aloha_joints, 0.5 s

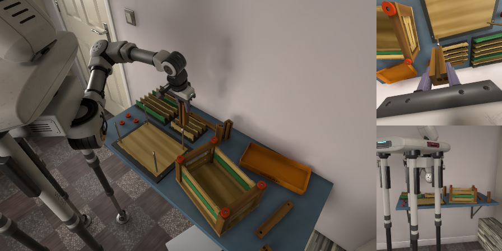R joints -91 108 66 127 73 96 96, 588 160 282, 15 14 -98, -70 71 -1, 31. Torso joints 619. Base. Camera 551 -547 873, 5 71 -70, 100 -7 1
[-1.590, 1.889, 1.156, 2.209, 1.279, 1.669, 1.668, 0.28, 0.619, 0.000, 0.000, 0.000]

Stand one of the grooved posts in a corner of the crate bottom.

[-1.604, 1.861, 1.191, 2.263, 1.310, 1.643, 1.641, 0.00, 0.619, 0.000, 0.000, 0.000]
